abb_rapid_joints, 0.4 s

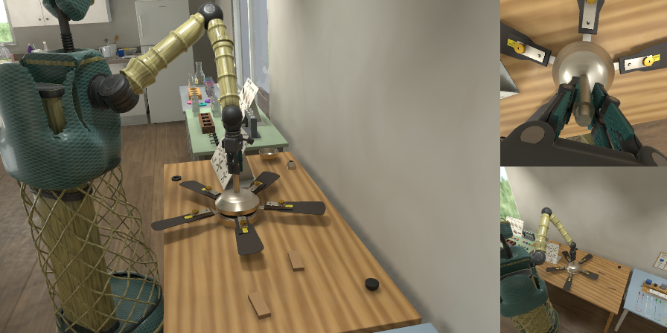R joints 127 21 -64 132 -94 39 119, 239 -653 1001, 0 -1 -100, -99 -13 0, 23. Torso joints 785. Base. Camera -1208 -1509 1708, 81 44 -39, 46 -89 -4
MoveAbsJ [126.6,20.9,-64.2,132.4,-93.6,38.9,119.2], vmax, fine, tool0;
g_MoveTo 22.6;
Set_torso [785.5];
Set_base [0.0,0.0,0.0];

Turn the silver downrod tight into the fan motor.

MoveAbsJ [124.7,20.3,-64.4,132.3,-93.0,40.8,163.2], vmax, fine, tool0;
g_MoveTo 12.1;
Set_torso [786.7];
